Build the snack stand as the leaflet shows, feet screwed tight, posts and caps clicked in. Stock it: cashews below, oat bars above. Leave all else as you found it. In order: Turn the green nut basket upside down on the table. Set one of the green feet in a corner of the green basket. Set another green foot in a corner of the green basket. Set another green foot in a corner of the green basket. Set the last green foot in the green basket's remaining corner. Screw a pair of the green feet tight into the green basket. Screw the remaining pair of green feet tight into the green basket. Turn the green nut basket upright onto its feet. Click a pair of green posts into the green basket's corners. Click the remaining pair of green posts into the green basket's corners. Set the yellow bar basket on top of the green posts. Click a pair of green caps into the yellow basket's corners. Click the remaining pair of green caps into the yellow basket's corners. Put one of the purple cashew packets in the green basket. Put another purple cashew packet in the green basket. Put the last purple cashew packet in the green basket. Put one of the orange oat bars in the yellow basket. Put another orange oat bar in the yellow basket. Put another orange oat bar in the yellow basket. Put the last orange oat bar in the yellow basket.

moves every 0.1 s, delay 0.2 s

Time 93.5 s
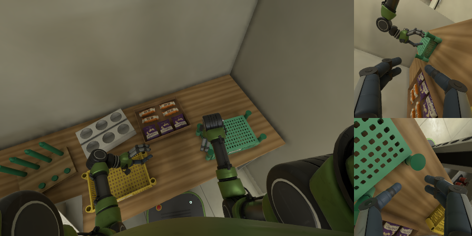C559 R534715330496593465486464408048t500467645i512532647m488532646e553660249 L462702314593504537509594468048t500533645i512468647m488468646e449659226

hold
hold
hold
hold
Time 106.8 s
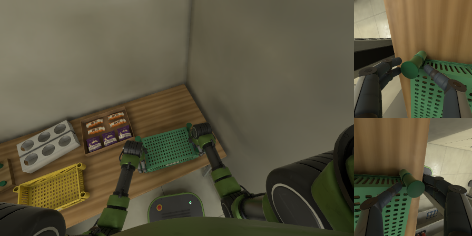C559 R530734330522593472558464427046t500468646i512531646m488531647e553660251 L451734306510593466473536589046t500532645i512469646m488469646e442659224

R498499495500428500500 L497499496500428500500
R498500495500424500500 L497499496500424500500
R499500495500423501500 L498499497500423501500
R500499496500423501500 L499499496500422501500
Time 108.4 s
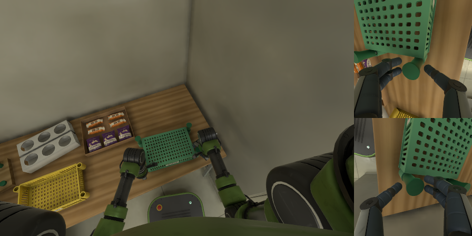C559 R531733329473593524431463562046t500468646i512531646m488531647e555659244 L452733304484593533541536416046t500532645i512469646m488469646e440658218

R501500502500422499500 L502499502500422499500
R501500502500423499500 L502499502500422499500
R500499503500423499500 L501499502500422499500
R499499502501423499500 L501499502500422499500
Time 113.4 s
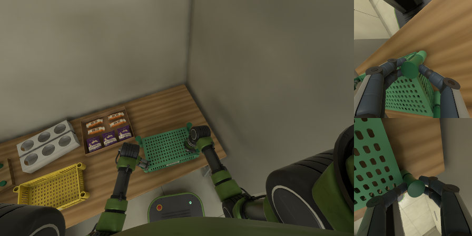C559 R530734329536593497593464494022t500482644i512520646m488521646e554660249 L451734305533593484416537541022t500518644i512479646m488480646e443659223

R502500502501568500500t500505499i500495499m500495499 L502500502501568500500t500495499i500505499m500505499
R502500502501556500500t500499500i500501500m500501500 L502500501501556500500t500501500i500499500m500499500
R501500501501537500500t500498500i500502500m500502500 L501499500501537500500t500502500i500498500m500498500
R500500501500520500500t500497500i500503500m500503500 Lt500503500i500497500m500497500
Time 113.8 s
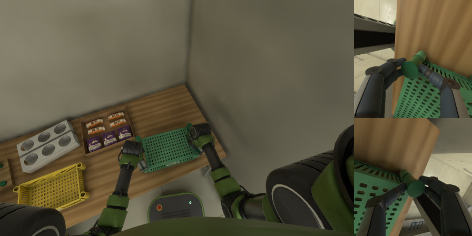C559 R530734330524593473562464430025t500480645i512521647m488522647e553660251 L451734306512593466468536588025t500520644i512478647m488479647e442659225

Rt500496500i500504500m500503500 L500499499500508499500t500503500i500496500m500496500
Rt500490501i500509500m500508500 Lt500509501i500492500m500492500
L500500499500501500500t500509501i500494500
Ri500505500m500504500
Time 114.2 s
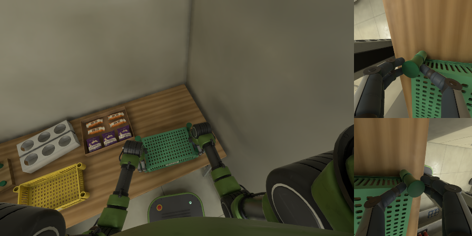C559 R530734330519593469549464421035t500475645i512526647m488527647e553660252 L451734306506593465484536592034t500525644i512473647m488474647e442659225

Rt500497500
hold
R500499498500492500500 L500499499500492500500t500501500
R499499497500479500500 L499499498500478500500
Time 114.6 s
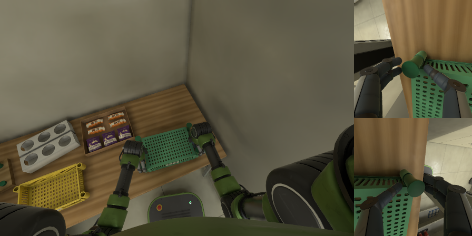C559 R530734330519593469549464421046t500468645i512531647m488531647e553660252 L451734306506593465484536592045t500531645i512469647m488469647e442659225

R498499496500461500500 L498499498500460500500
R498499496500444500500 L497499497500444500500
R498499496500432500500 L496499497500432500500
R498499495500426500500 L496500496500426500500
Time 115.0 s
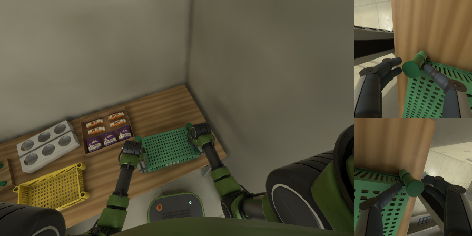C559 R530734329529593477573464442046t500468645i512531647m488531647e553660251 L451734305518593468454536581046t500532645i512469647m488469647e442659224

R499500495500424501500 L497500496500423501500
R500500495500423501500 L498499496500423501500
R500499496500422501500 L499499496500423501500
R501499496500422501500 L500499496500422501500
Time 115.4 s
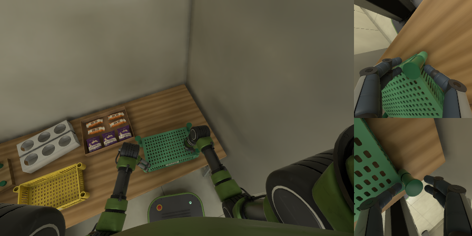C559 R530734329536593506592463514046t500468645i512531647m488531647e554660248 L451734305536593492409537520046t500532645i512469647m488469647e443658221

R502499496500422501500 L501500496500422501500
R502499497499423501500 L502499496500422501500
R503500497499423500500 L502499496500423500500
R503500497499423500500 L502499496500423500500
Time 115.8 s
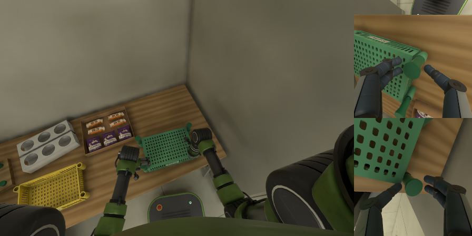C559 R530733329519593531549463579046t500468645i512531647m488531647e555659245 L451734304529593522425536445046t500532645i512469647m488469647e442658218

R504500498499423500500 L503500497499423500500
R504499499500422500500 L503500497499422500500
R504499500500422500500 L503500498499422500500
R503499501500422499500 L503499499499422499500
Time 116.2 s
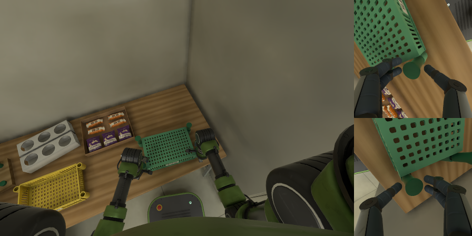C559 R531733329489593535473463589046t500468645i512531647m488531647e555659244 L452733305503593537493537407046t500532645i512469647m488469647e441658217

R503499501500422499500 L504499500500422499500
R502499502500422499500 L504499501500422499500
R502499502500423499500 L503499501500422499500
R501499502500423499500 L502499502500422499500
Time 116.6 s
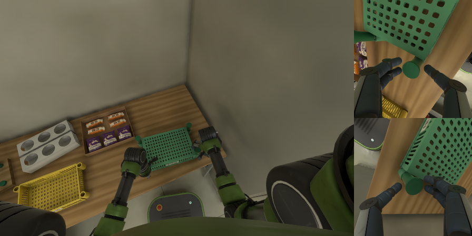C559 R531733329466593515415463537046t500468645i512531647m488531647e554659245 L452733305474593526566537434046t500532645i512469647m488469647e440658218

R500499502500423499500 L502499502500422499500
R499499502500422499500 L501499502500423499500
R499500502501422499500 L500499502500423499500
R498499502501422499500 L499500502500423499500
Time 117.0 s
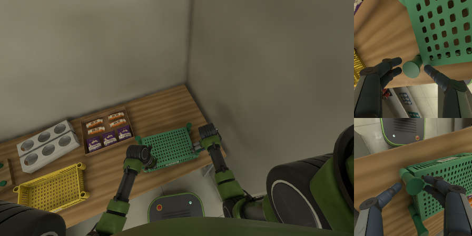C559 R531733330467593484416463460046t500468645i512531647m488531647e553660249 L452733305463593497593537507046t500532645i512469647m488469647e441659222

R498499502501428500500 L499499502500427499500
R498499501501437500500 L499499502501436500500
R499499501501453500500 L500499502501453500500
R499499500501472500500 L500500501501472500500
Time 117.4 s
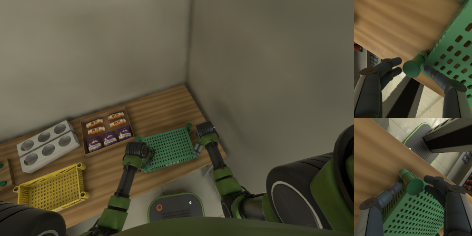C559 R530733330489593465471463411046t500468645i512531647m488531647e553660251 L452733305477593472559536572046t500532645i512469647m488469647e442659224

hold
hold
hold
hold
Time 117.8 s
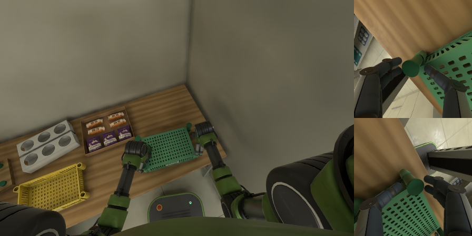C559 R530733330498593464494464407046t500468645i512531647m488531647e553660251 L452733306485593468540536584046t500532645i512469647m488469647e442659225

R501500500t500504500i500496500m500495499 Lt500496500i500504500m500504500
Rt500505500i500495500m500494499 L499499499i500505500m500505500
Rt500505500i500495500m500494500 Lt500495500i500505500m500505500
Rt500505500i500495500m500495500 Lt500496500i500505500m500505500
Rt500505500i500495500m500501500 Lt500496500i500505500m500505500
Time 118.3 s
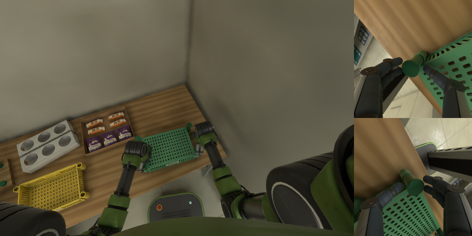C559 R531733330498593464494464407039t500472645i512527647m488527646e553660252 L452733306485593468540536584039t500529645i512472647m488473647e442659225

Rt500505500i500495500 Lt500496500i500505500m500505500
Rt500505500i500495500 Lt500496500i500505500m500505500
Rt500500501i500498500 Lt500496500i500505500m500505500
Rt500506498i500495498m500494499 Lt500497499i500503499m500503499
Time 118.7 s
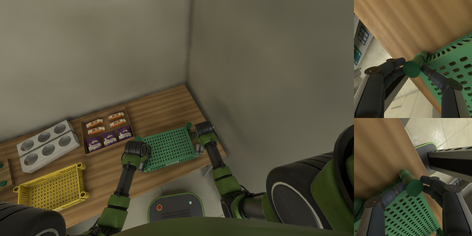C559 R531733330498593464494464407030t500478646i512522647m488527647e553660252 L451733306485593468540536584028t500523645i512478647m488478647e442659225

R500499499500502500500t500512495i500490496m500489497 L500499499500503500500t500488496i500510497m500510497
R501499499500514500500t500517493i500487495m500486496 L501499499500515500500t500480492i500516494m500516494
R502499498500529500500i500487496m500489497 L502500498500530500500t500478491i500518493m500517493
R503500497500548500500t500514495i500487496 L503500497500548501500i500519493m500518493
R503500497500563500500 L503500496500563500500
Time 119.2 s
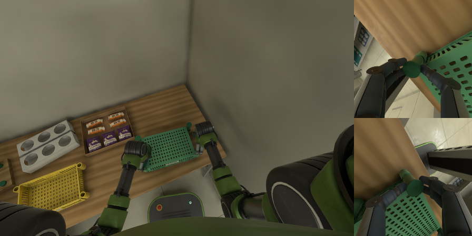C559 R531733330495593465487464408024t500480644i512520646m488523645e553660251 L451733306482593469547536581024t500521644i512480646m488480646e442659224

R503500497500572500500 L502500495500572500500
R503500496500576500500 L502500495500576500500
R503500496500577500500 L501500496500577500500
R502499496500577500500 L501500495500577500500
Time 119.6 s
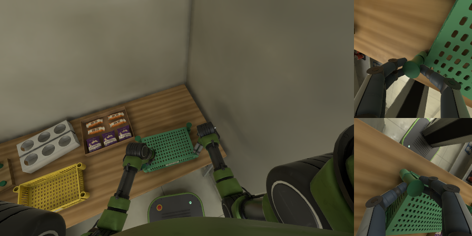C559 R531733329474593475432464436024t500481644i512520646m488523646e553660249 L452733305466593487587536534023t500520644i512480646m488481646e441659222

R501499496500577500500 L500500496499578500500
R500499496499578500500 L499500496500578500500
R500499496499578500500 L498500496500578500500
R499499496499578500500 L497500496500578500500
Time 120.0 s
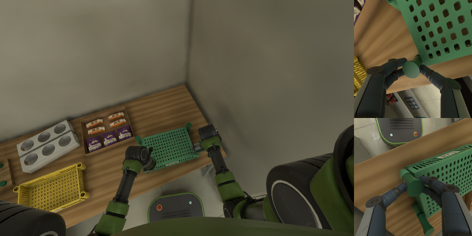C559 R531733329464593504407464509024t500481644i512520646m488523646e554659245 L451733305468593517583536457023t500520644i512480646m488481646e440658219

R499500496499577500500t500514495i500485495m500488497 L497500497500577501500
R498500496500577500500t500516494i500484494m500487496 L497499497500577501500
R498500497500577500500t500518492i500482493m500485495 L496499498500577501500
R497499498500578500500t500519492i500481493m500485495 L496500498500578501500
